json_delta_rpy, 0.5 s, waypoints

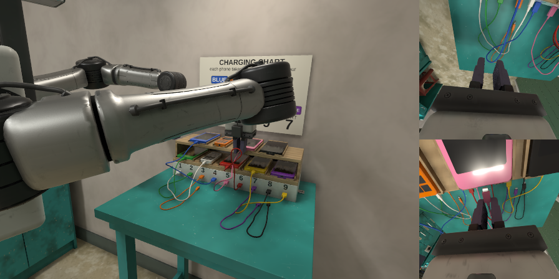R 654 -135 162, 9 2 -100, 28 -96 0, 11. L 507 46 205, 0 0 -100, 28 -96 0, 20. Base. Camera 16 -554 383, 73 64 -24, 66 -75 3

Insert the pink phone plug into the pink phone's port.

{"right": {"position": {"x": 10.0, "y": 0.8, "z": 0.0}, "rotation": {"roll": 0.0, "pitch": 0.2, "yaw": 0.5}, "grip": 0.00}, "left": {"position": {"x": 1.0, "y": 0.0, "z": -0.4}}, "base": {"forward": 0.0, "left": -0.1, "turn_left": 0.0}}
